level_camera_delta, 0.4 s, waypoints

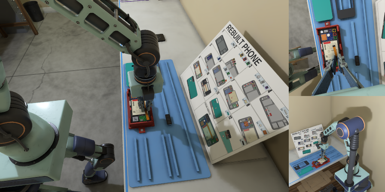R -13 517 370, -3 99 12, 98 0 22, 8. Camera 578, -2 78 63, 100 3 0

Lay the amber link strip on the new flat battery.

R484510530500512500500
